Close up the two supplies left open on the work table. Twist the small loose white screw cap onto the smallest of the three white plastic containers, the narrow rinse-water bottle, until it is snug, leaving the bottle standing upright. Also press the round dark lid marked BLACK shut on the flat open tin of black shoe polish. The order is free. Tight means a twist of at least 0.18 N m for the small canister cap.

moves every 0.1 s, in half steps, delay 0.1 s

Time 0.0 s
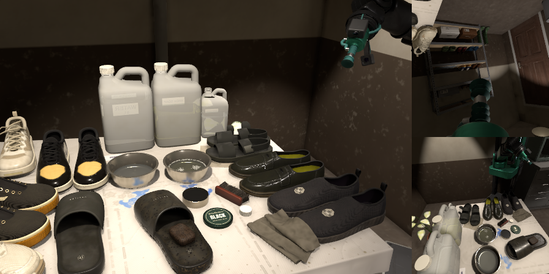C524 R573539428456556430585501447040e617522465

hold
R491506501503498503500
R476516502511496506500
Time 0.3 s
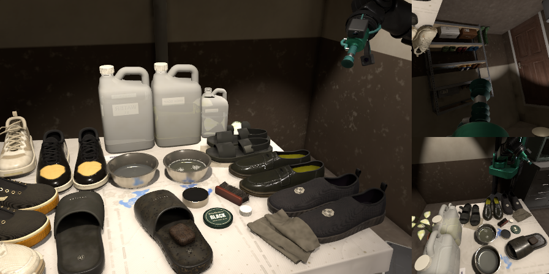C524 R573539428456556430585501447040e617522465

R456532504521492512500
R439546505531488519500
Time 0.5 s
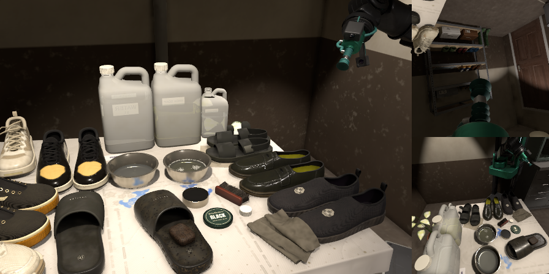C524 R570541428456558432586506449040e615522464

R423560508542480525500
R415568509550472528500
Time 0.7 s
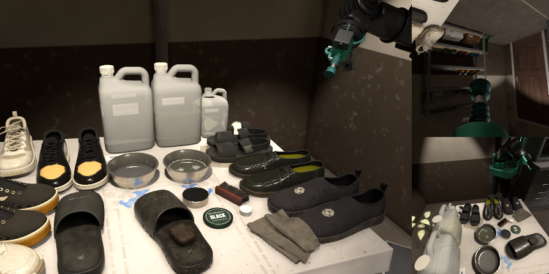C524 R563547428454563437587519455040e610524463

R413572508553464531500
R415574507555458531500
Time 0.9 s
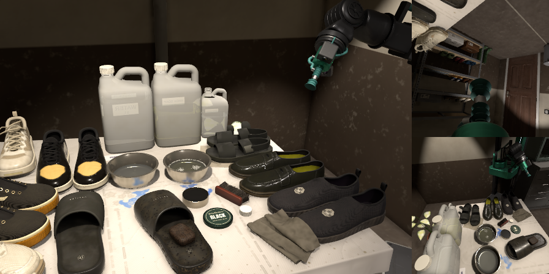C524 R554554429454569444589535470040e602527461

R422574507555456529500
R425576508555454529500
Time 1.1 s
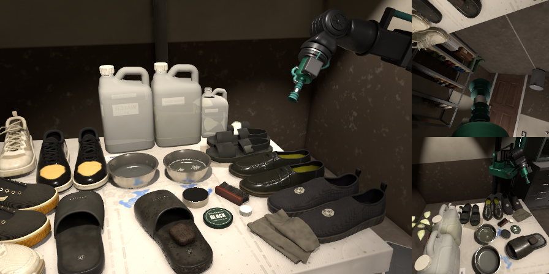C524 R546562430454574451587548491040e594531458

R430576508555452531500
R434576507553450531500
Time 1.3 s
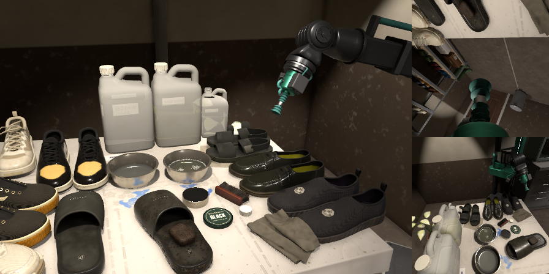C524 R538570431454578458581556515040e586535456

R437580506555448525500
R439582505556448517500
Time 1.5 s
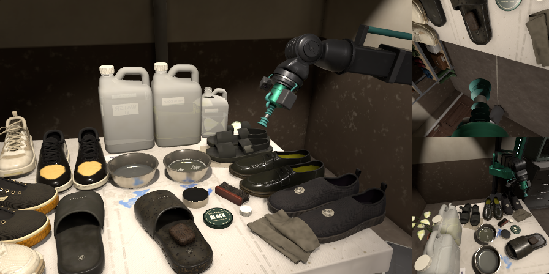C524 R531578431452580464570559540040e580541454

R444582504554446502500
R447584505551446488500
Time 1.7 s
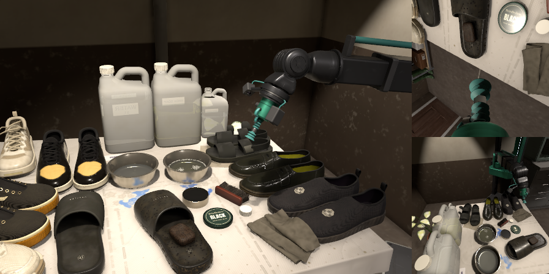C524 R525586432454584472557552563040e573547451

R449588506547444474500
R454590505544446464500
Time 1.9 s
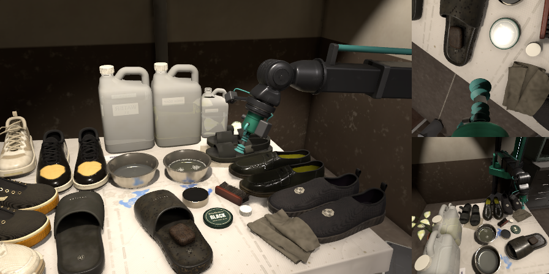C524 R520595432464591480546536581040e564551448

R461590504536448462500
R465590503529454464500
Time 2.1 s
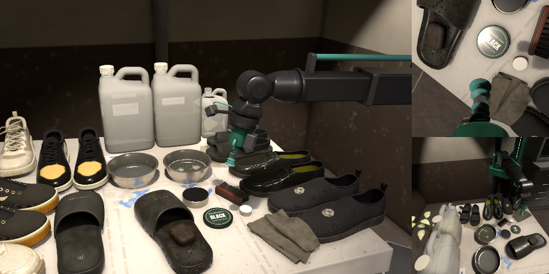C524 R515604433480597488533518593040e552557444

R474582502520462471500
R480568502513472481500
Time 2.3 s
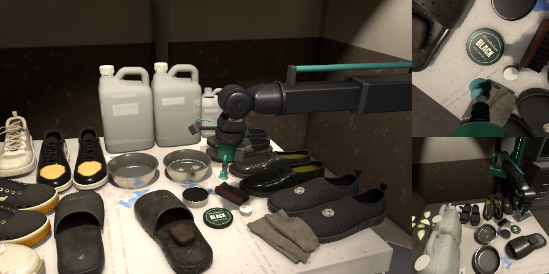C524 R512614433493600496519506598040e542563441

R489548502508482490500
R493530502503490497500
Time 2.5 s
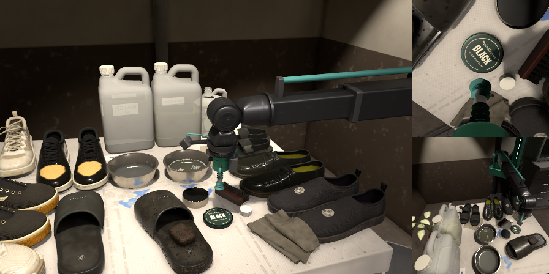C524 R510620433499600499510501599040e536569439

R496514501
R498506499500498500500
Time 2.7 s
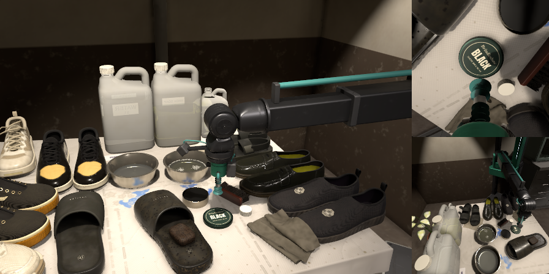C524 R509623433500600500507500600040e534573438

hold
hold
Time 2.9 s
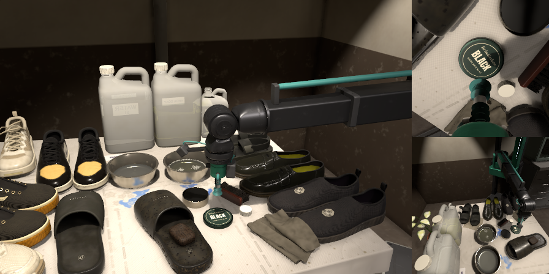C524 R509623433500600500507500600040e534573438

R502502501500500500460
R504526501
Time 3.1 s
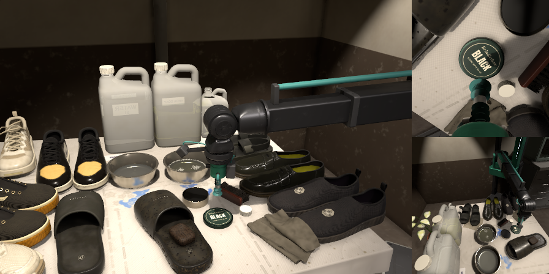C524 R509623433500600500507500600040e534573438

R504552501
R504568501
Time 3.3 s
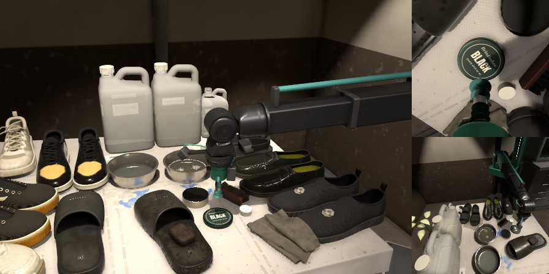C524 R510627433500600500506500600040e534575438

R504566501
R504556501
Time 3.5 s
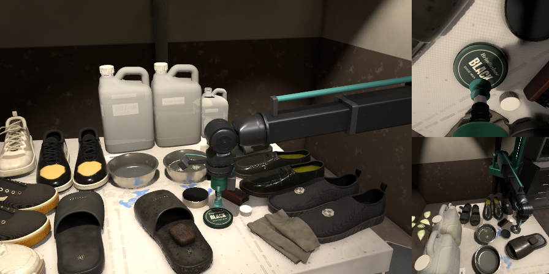C524 R510634433500600500507500600000e534581438

R500540500
R500526500
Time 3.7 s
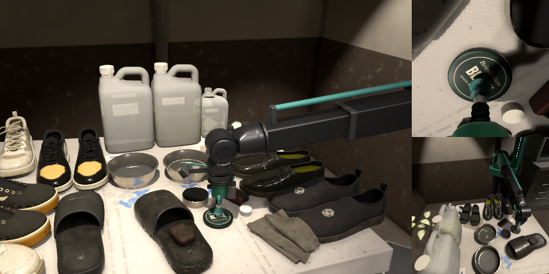C524 R510639433500600500507500600000e535587439

R500514500
R500508500
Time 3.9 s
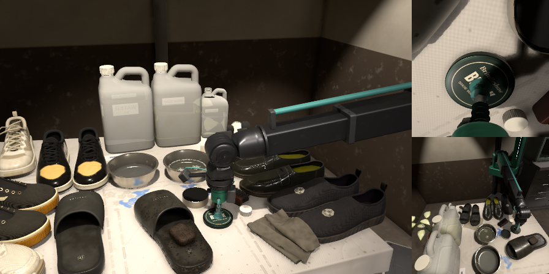C524 R510641433500600500507500600000e534589438

hold
R500506500
hold
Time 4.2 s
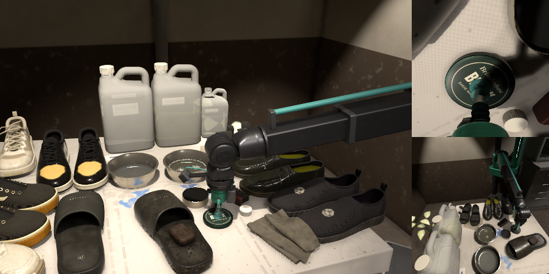C524 R510641433500600500507500600000e534590438

R500504500
R499490502
R499472504
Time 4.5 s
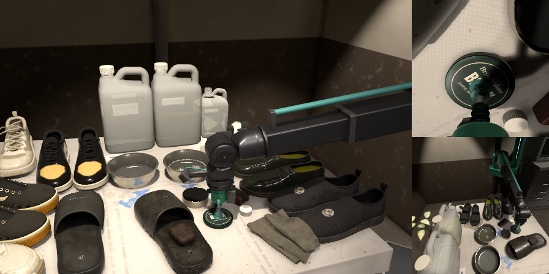C524 R510641433500600500507500600000e534590438

R496444507
R491426514
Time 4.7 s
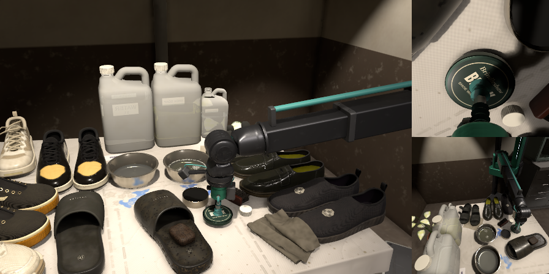C524 R510638434500600500507500600000e534587439

R476424532
R461430552
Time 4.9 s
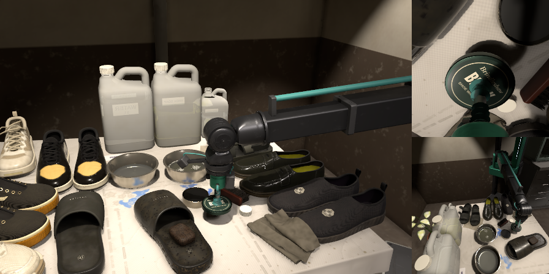C524 R509630435500600500507500600000e534581440

R450460565
R450490567
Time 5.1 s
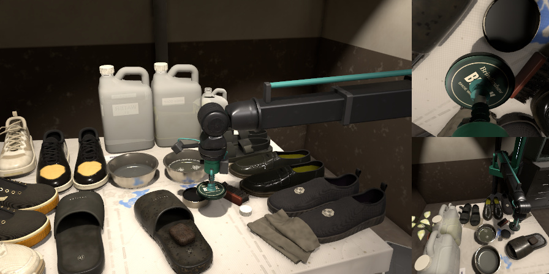C524 R504623442500600500507500600000e530574444

R457508557
R466514543
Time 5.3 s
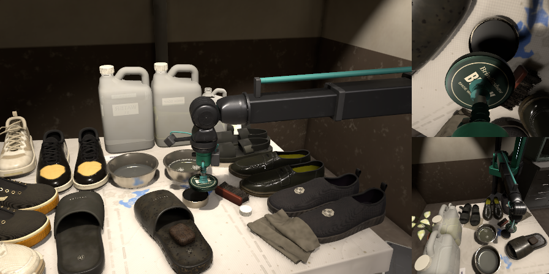C524 R499623448500600500507500600000e525573450

R478512528
R488510517
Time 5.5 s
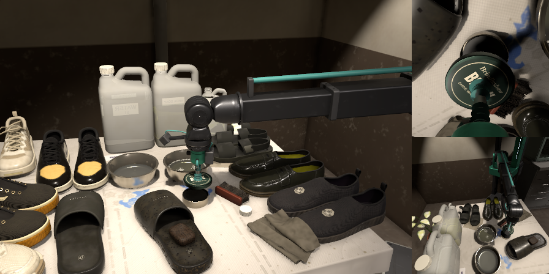C524 R496624452500600500507500600000e521574454

hold
hold
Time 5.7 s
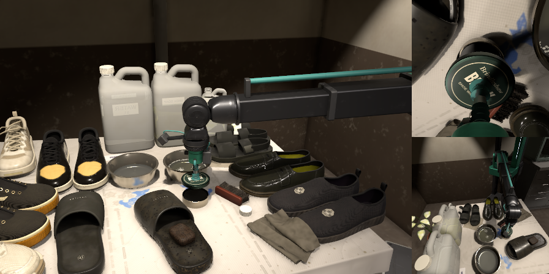C524 R495625454500600500507500600000e520575456

hold
R500516500
R501532498
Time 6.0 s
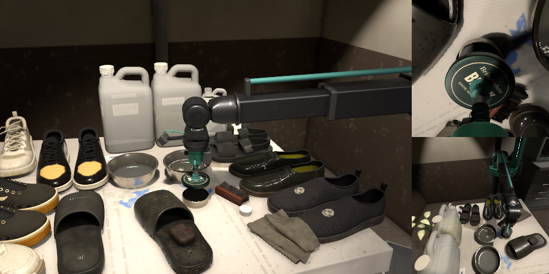C524 R495625454500600500507500600000e520575456

R501542498
R501538498
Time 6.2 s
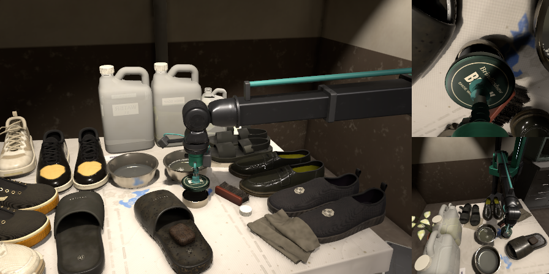C524 R495629453500600500507500600000e520578456

R500532500
R500526500
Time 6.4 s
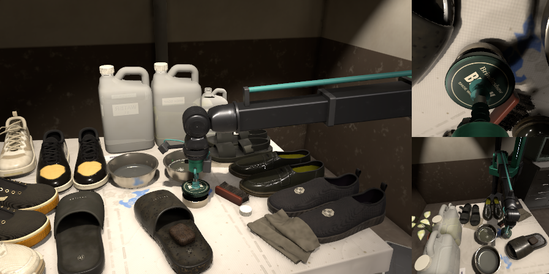C524 R495632453500600500507500600000e520582456

R500518500
R500514500
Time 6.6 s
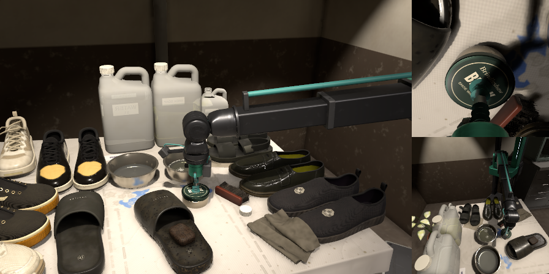C524 R495635453500600500507500600000e520584456

R500514500
R500516500
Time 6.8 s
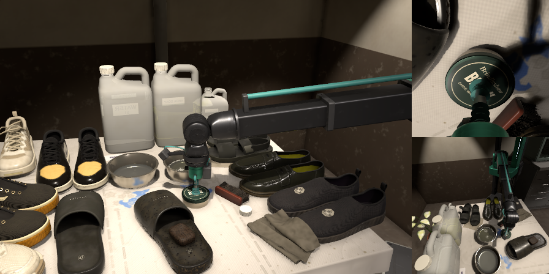C524 R495637453500600500507500600000e520586456

R500522500
R500528500
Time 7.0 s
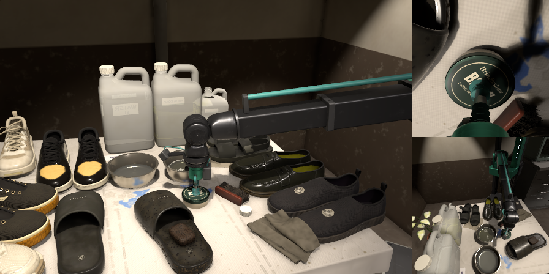C524 R495637453500600500507500600000e520586456

R500530500
R500528500
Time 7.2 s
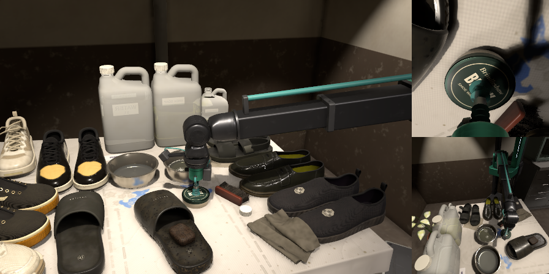C524 R495638453500600500507500600000e520587456

R500526500
hold
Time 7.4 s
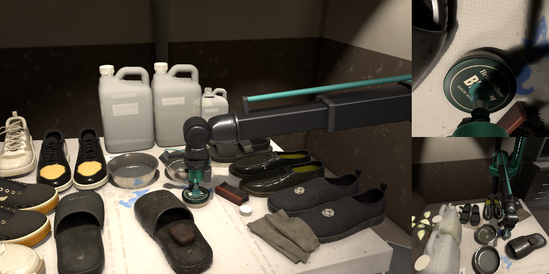C524 R495639453500600500507500600000e520588456

hold
hold
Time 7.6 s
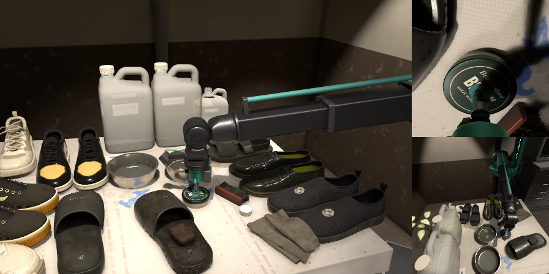C524 R495639453500600500507500600000e520588456

R500518500500500500530
R500514500
R500510500
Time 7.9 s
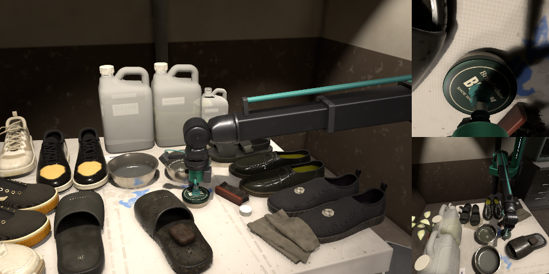C524 R495639453499600500507500600000e520588456

R500504500
R500496500
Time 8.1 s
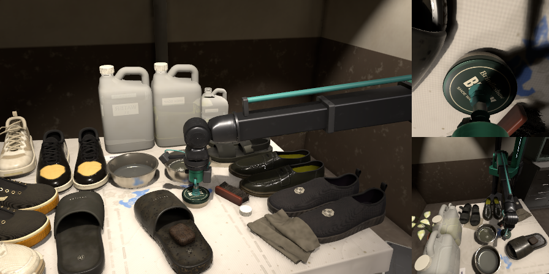C524 R495639453499600500507500600040e520588456

R500486500
R503470499500494500500
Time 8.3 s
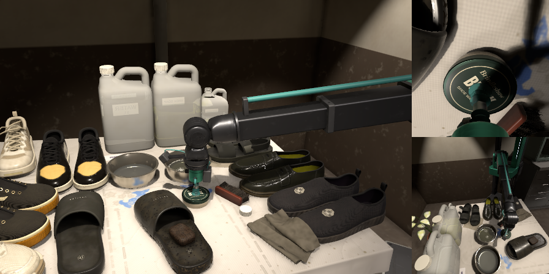C524 R495639453500600500507500600040e520587456

R510454497500486500500
R524436491500470500500
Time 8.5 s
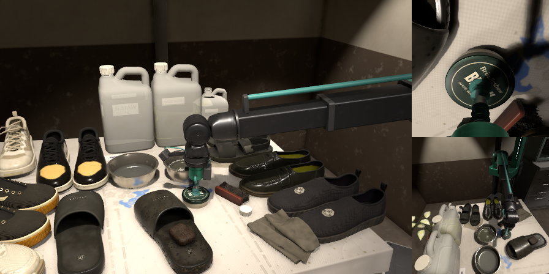C524 R495636453500600500505500600040e520585456

R539432486501456498500
R556444479500442500500
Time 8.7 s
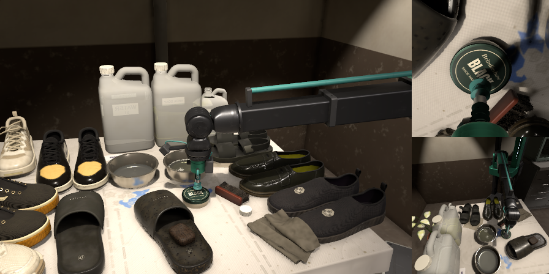C524 R497630452500600500496500600040e522580455

R568464475500434500500
R577486471500430500500
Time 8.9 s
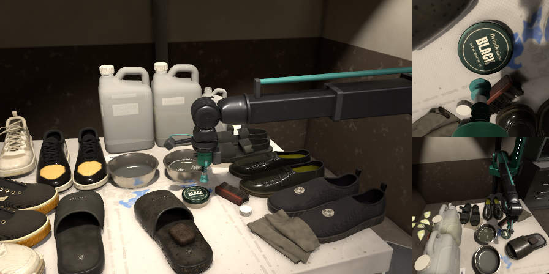C524 R503624450500600500477500597040e527574454

R580500470500430500500
R575512471500436500500
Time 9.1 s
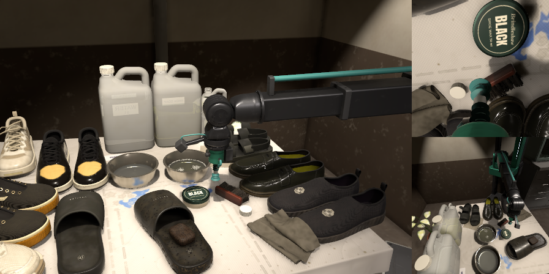C524 R510622448500600500454500589040e535572451

R570520473500444500500
R556526479500456500500
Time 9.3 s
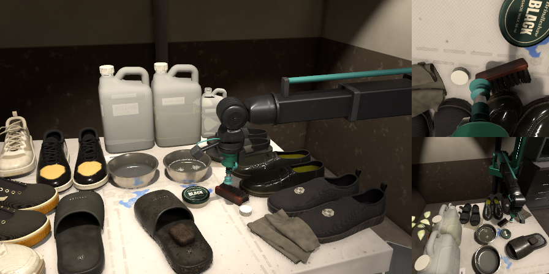C524 R518623445500600500435500576040e543573449

R544528483500468500500
R527522490501482498500
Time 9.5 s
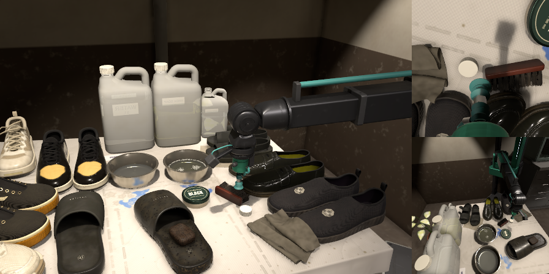C524 R525625442499600500423500564040e549575447

R516514495501492498500
R507506498500498500500
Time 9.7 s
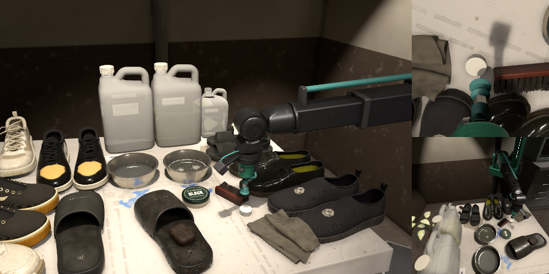C524 R528628441500600500418500558040e552577446

hold
hold
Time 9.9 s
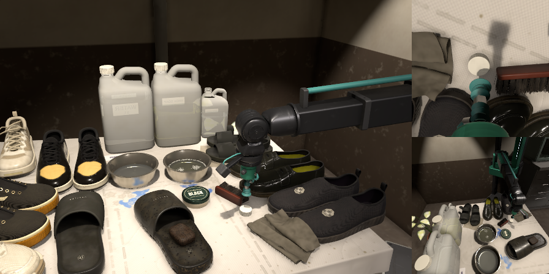C524 R529629441500600500418500557040e553578446

hold
R501518498500500500460
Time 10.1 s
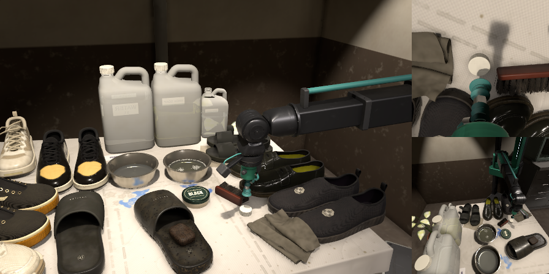C524 R529629441500600500418500557040e553578446

R501534498
R501544498
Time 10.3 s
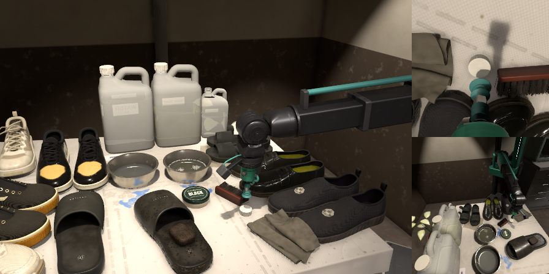C524 R529631440500600500418500557040e553579445

R501542498
R501534498
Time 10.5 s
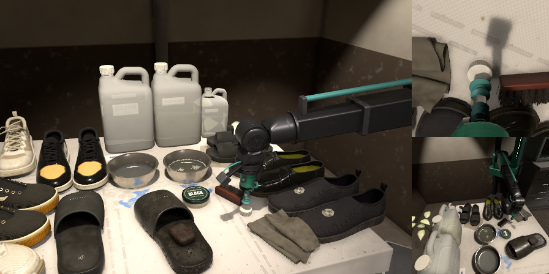C524 R529635440500600500418500557000e553583445

R500524500
R500516500
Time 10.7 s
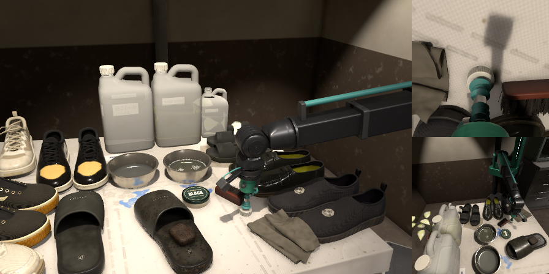C524 R529639440500600500418500557000e553586445

R500512500
R500508500
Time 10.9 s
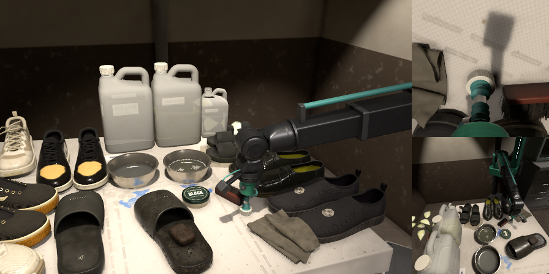C524 R529640440500600500418500557000e553588445

hold
hold
R499488502
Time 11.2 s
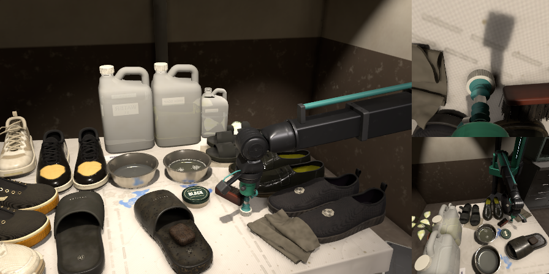C524 R529640440500600500418500557000e553588445

R499466504500498500500
R499434510499494502500
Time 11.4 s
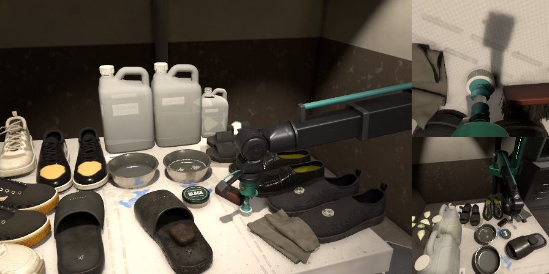C524 R529640440500600500418500557000e553588445

R499412515499490508500
R498394525497482520500
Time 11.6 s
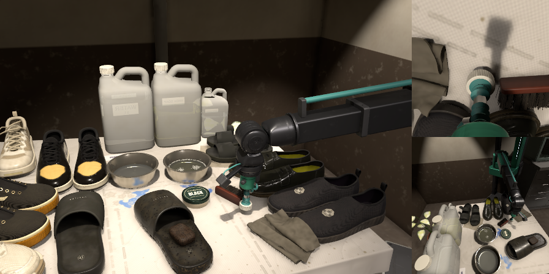C524 R529634441499600500417500555000e553582446

R497384535498474535500
R495382545501468547500
